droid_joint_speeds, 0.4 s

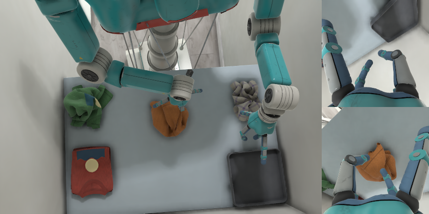R joints 25 3 -57 87 23 -96 58, 306 -10 908, 0 -1 -100, 99 11 0, 38, tips 0 -26 124, 96 0 108, 0 26 123, -95 0 110. L joints 20 6 -8 103 15 -90 -77, 510 187 1050, 46 -22 -86, 13 98 -18, 22, tips 0 17 123, 96 0 109, 0 -18 123, -96 0 109. Torso joints 676. Base. Camera 456 -111 1932, -13 3 -99, 22 98 0

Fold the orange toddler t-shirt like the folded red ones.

[-0.04, -0.01, -0.05, 0.01, -0.09, 0.04, 0.06, 0.74, 0.000, 0.010, -0.003, 0.000, 0.000, 0.000, 0.000, -0.012, -0.001, 0.003, 0.000, 0.003, 0.00, 0.00, 0.00, 0.00, 0.00, 0.00, 0.00, 0.83, 0.000, 0.000, 0.000, 0.000, 0.000, 0.000, 0.000, 0.000, 0.000, 0.000, 0.000, 0.000, 0.000, 0.000, 0.000, 0.000]
